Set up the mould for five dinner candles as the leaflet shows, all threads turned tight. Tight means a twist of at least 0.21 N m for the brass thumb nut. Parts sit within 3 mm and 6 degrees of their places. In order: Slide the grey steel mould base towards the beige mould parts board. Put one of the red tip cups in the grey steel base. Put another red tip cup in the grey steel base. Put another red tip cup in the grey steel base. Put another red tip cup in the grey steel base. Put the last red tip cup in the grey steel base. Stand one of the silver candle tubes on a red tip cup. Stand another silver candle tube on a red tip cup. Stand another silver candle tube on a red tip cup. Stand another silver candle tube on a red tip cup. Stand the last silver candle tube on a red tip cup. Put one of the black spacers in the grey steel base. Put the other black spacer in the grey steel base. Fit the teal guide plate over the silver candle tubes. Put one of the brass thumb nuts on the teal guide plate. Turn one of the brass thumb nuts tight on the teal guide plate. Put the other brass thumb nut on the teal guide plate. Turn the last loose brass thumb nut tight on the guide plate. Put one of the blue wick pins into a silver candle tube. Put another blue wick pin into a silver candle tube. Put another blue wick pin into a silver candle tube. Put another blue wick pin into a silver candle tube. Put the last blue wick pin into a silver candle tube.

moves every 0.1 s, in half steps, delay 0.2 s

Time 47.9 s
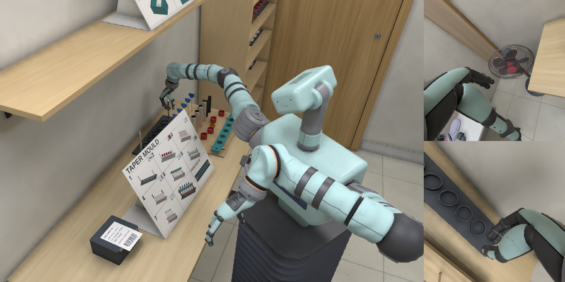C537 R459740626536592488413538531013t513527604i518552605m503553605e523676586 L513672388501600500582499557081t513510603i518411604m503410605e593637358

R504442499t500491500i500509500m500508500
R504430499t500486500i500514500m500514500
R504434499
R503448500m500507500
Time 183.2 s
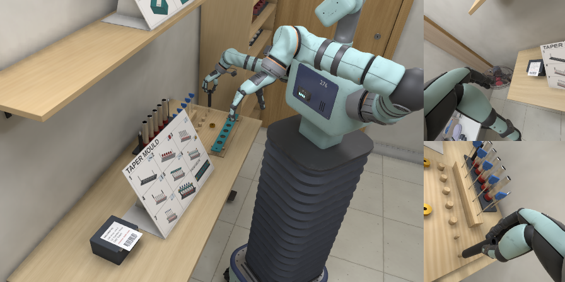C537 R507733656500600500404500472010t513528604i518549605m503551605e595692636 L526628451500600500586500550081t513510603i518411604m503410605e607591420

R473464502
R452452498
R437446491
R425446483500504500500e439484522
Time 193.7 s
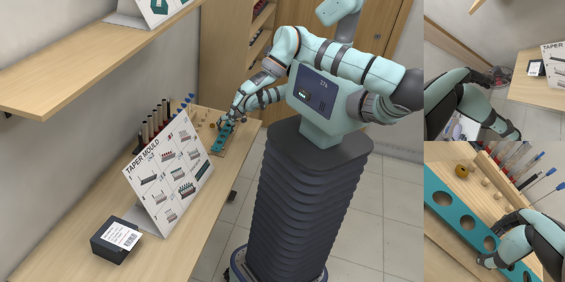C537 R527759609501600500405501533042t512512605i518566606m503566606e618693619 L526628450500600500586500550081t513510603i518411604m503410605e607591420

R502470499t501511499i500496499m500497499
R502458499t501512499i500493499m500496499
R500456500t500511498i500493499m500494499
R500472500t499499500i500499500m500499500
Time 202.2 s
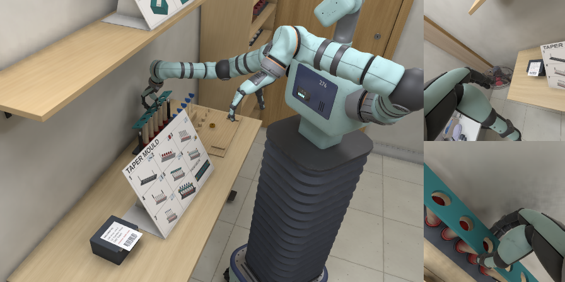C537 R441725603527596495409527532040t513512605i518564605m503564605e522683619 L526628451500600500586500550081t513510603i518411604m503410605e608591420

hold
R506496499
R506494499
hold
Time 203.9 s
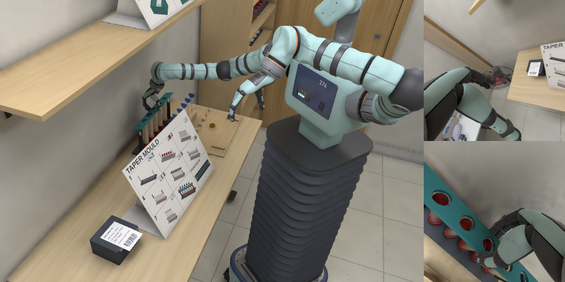C537 R443727602527596495409527532040t513512605i518564605m503564605e523684620 L526628451501600500586499550081t513510603i518411604m503410605e608591420

R510498497509500523500
R510500497508500525500
R506506499508500525500
R503512498510500524500
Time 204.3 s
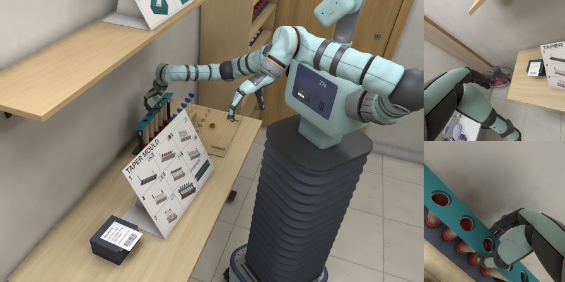C537 R443728602512599500406511533040t513512605i518564606m504565605e529687623 L526628451501600500586499550081t513510603i518411604m503410605e608591420

R503510498507500519500
R502502499503500510500
hold
hold
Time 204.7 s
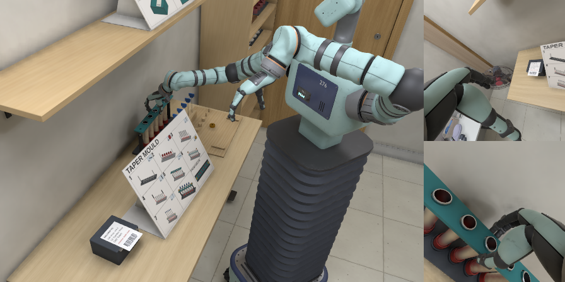C537 R443730602498600504406497533040t512512604i518564606m504565605e533689625 L526628451501600500586499550081t513510603i518411604m503410605e608591420

hold
R504496500498502501500
R504498500499504503500
R503498498499502503500
R503500498
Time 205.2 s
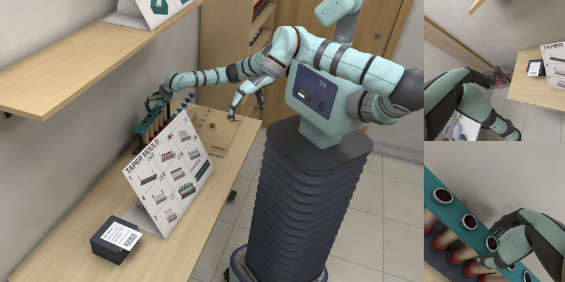C537 R443730602498600504406496534040t512512604i518564606m504565605e534690625 L526628451501600500586499550081t513510603i518411604m503410605e608591420

R502502499
R502502499
R502502499t502512499
R504502500
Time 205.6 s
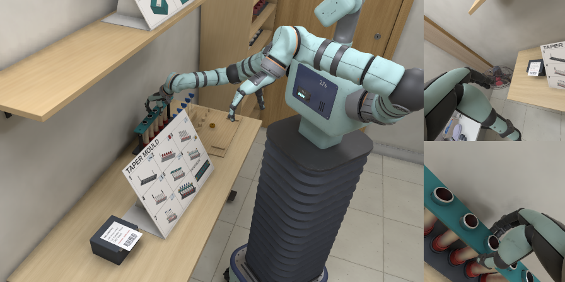C537 R443731602497600504406496535040t512512604i518564606m504565605e534690624 L526628451501600500586500550081t513510603i518411604m503410605e608591420

R504502500
R502504499
R502506499
R504506500
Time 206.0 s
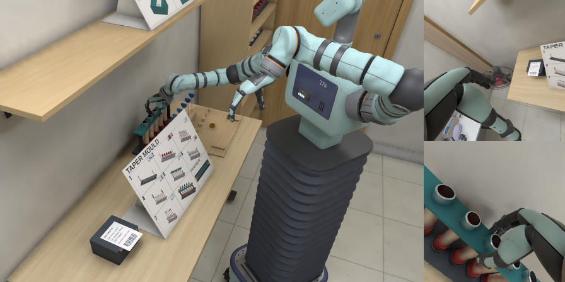C537 R443733602497600504406496535040t513512605i518564606m504565605e534691624 L526628451501600500586499550081t513510603i518411604m503410605e608591420

R504506500
R503502501
R501498502
R500498500
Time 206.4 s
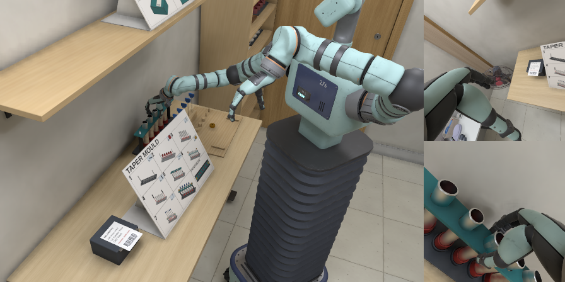C537 R443735602497600504406496535040t513512605i518564606m504565605e534691624 L526628451501600500586499550081t513510603i518411604m503410605e608591420

R502496496
R504496495
R505496497
R506496499
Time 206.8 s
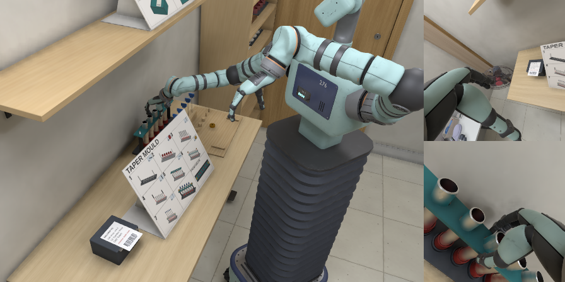C537 R443736602497600504406496535040t513512605i518564606m504565605e534691623 L526628451501600500586500550081t513510603i518411604m503410605e608591420

R504498500
R503500501
R502500499
R502500499
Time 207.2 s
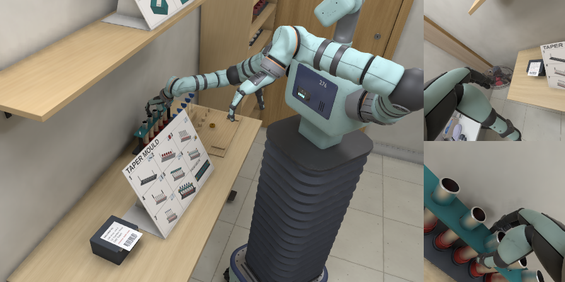C537 R443736602497600504406496535040t513512605i518564606m504565605e535692624 L525628451501600500586499550081t513510603i518411604m503410605e608591420

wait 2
R503498498i499492498
Rt501508499i499497500m499498500
Rt500498501i500507502m500505501
Rt500487501i501519501m501515502
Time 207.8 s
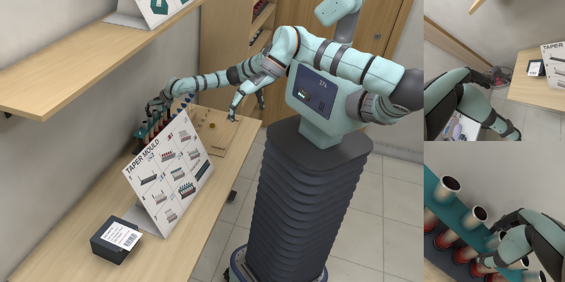C537 R443737602497600504406496535040t513512605i518565606m504566605e534692623 L526628451501600500586500550081t513510603i518411604m503410605e608591420

Rt500481500i502522499m501518500
R503496501t500483499i502515498m501518500
Rt500488497i501508497m501512498
Rt500493498i501504499
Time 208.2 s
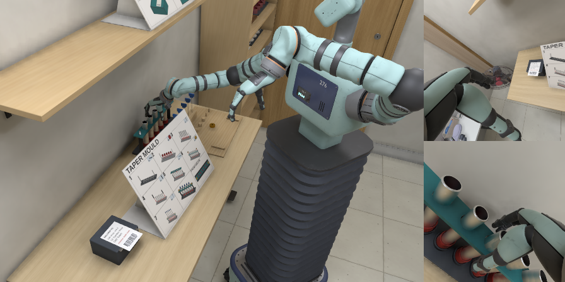C537 R443737602497600504406496535075t513496605i519585606m505583606e534692623 L526628450501600500586499550081t513510603i518411604m503410605e608591420

hold
Rm500501500
hold
R502494499t500503501i500495501m500496500
R502478499t500508501i500489501m500491500
R503458498t500511501i500486501m500488500
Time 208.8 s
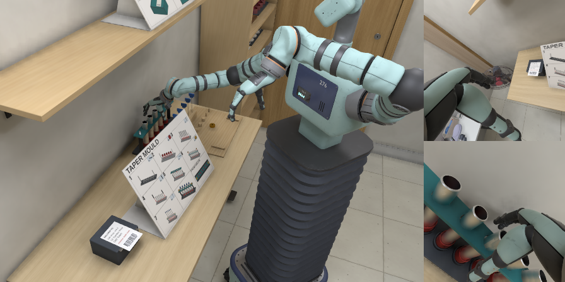C537 R443737602497600504406496535081t513489603i520589604m505589605e534692623 L526628450501600500586500550081t513510603i518411604m503410605e608591420

R506446499t500512500i500488500m500488500
R513438502t500512500i500490500m500488500
R535438505t499512500i500490500m500488500
R562444507499502498500t500506500i500495500m500495500
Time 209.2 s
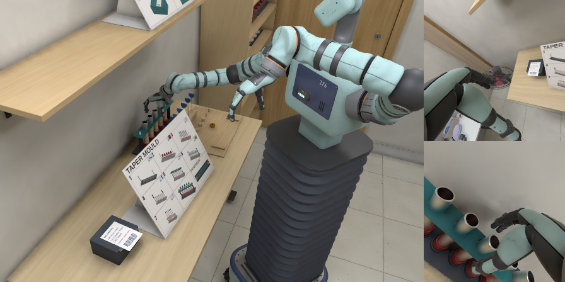C537 R444728602497600504406496535061t513502604i520574605m505576605e534689626 L525628451501600500586499550081t513510603i518411604m503410605e608591420

R586454512499506498500t500505500i500496500m500495500
R601464517499510498500t500499500i500499500m500499500e564496541
R605478522498512497500t500504500i500497500m500497500
R606490523498514497500t500501500i500499500
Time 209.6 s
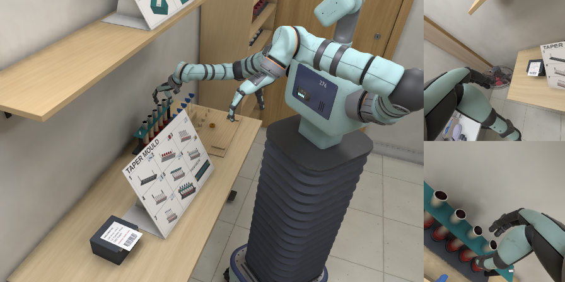C537 R458717604497600503407496538044t513510604i520567606m505568605e546689634 L526628451501600500586499550081t513510603i518411604m503410605e608591420

R606502526498514497500t500502500i500499500m500499500
R604514527498516497500t500506499i500497499m500497499
R601528529498516497500t500501500i500499500m500499500
R597542531496516498500t500501500i500501500
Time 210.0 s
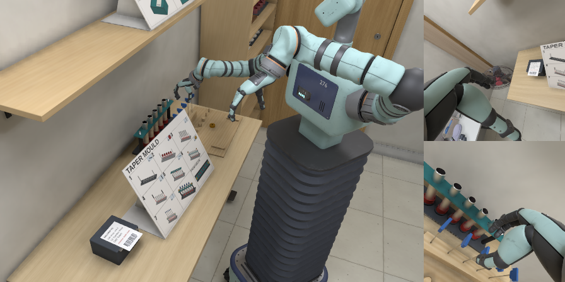C537 R481716610499600502412498547041t513512605i520565606m505566605e565690640 L526628451501600500586499550081t513510603i518411604m503410605e607591420

R588556532
R576568530499506498500i500501500m500501500e593484501
R562580526e572484497
R547588521
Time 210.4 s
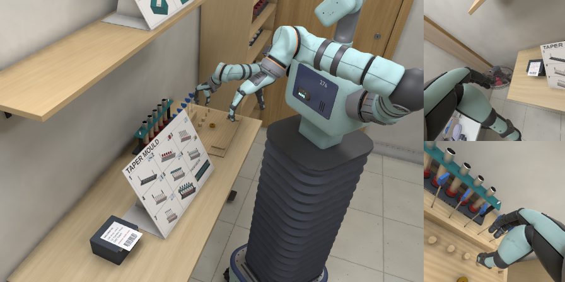C537 R501727617500600500416500555039t513514604i520565605m505565605e588688641 L526628451501600500586499550081t513510603i518411604m503410605e607591420

R532592516
R520588511
R510570506
R503548501e493510492
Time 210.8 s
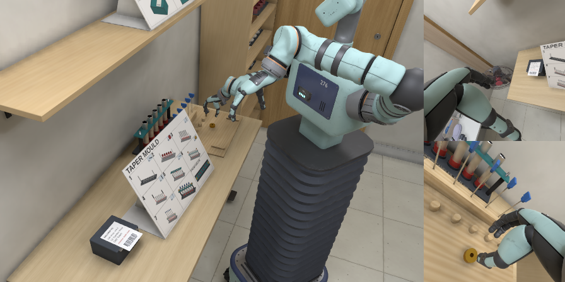C537 R510748621500600500417500556039t513513604i520565605m505565605e597689637 L526628451500600500586500550081t513510603i518411604m503410605e607591420

R502522499e493504500
R502504499
hold
hold
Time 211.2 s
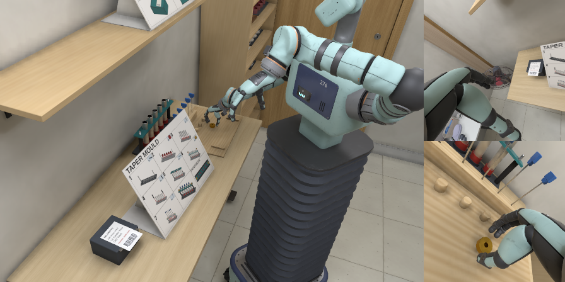C537 R511757622500600500417500556039t513513604i520565605m505565605e597691636 L526628451500600500586500550081t513510603i518411604m503410605e607591420

hold
hold
R500496500
R498496501
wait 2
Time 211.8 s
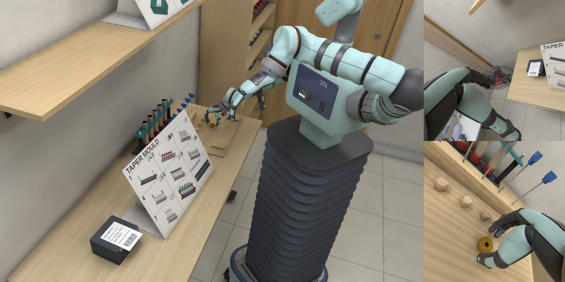C537 R511757622500600500417500556039t513513604i520565605m505565605e596691636 L526628451500600500586500550081t513510603i518411604m503410605e607591420

hold
R502504499
R502510499503498501500
R502512499
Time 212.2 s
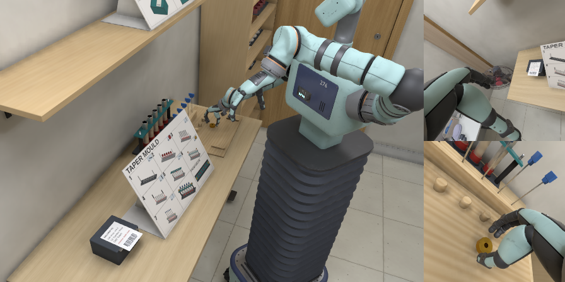C537 R511758622500600500417500556039t513513604i520565605m505565605e596691636 L526628451500600500586500550081t513510603i518411604m503410605e607591420

R502510499500500500500t500503500i500497500m500497500
R500506500t500505500i500495500m500495500
R499502498i500495500
R500500500t500504500i500495500m500495500
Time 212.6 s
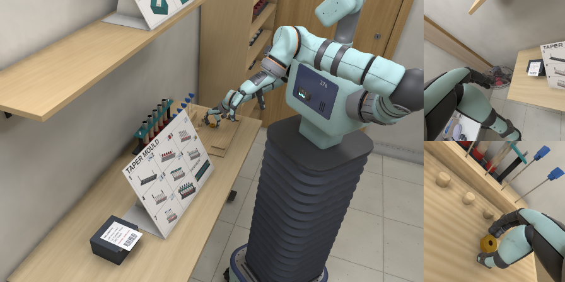C537 R511761622500600500417500555033t513516604i520562605m505562605e596692635 L526628451500600500586500550081t513510603i518411604m503410605e607591420

Rt500504500i500495500m500495500
Rt500504500i500495500m500495500
R502496499t500504500i500495500m500495500
R502484499t500499500i500495500m501500500
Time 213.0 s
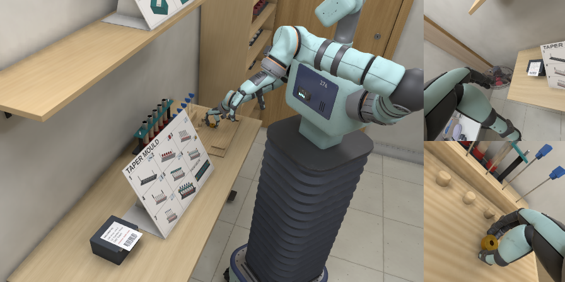C537 R511761622500600500417500555025t513519605i520556605m505557605e596692635 L526628450500600500586500550081t513510603i518411604m503410605e607591420

R500472500t500503499i500498499m500499499
R499462498t500510498i499497499m500497499
R501460497t501516496i499496498m499494498
R503474498
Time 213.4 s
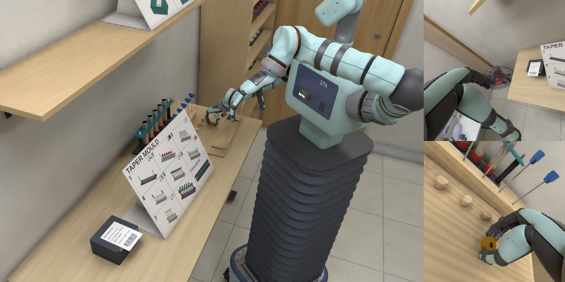C537 R511756622500600500417500555023t513520604i520554605m506557605e597691636 L526628451500600500586500550081t513510603i518411604m503410605e607591420

R502490499i499494498m500492497
hold
hold
R502496499e493490509
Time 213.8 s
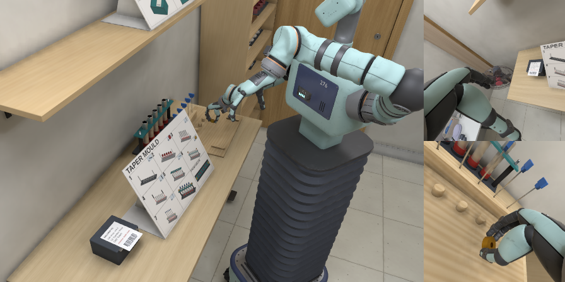C537 R511753622500600500417500555021t513522604i520554605m506557605e597690637 L526628451500600500586500550081t513510603i518411604m503410605e607591420

Re471464538
Re445438560
Re426426564
R500496500e419422555
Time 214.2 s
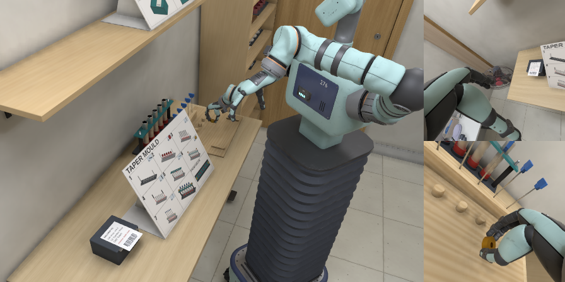C537 R511753622500600501417500555021t513522604i520554605m506557605e591683644 L526628450500600500586500550081t513510603i518411604m503410605e607591420

Re410424541
R501496497e406424530
Re405432516
Re405436505
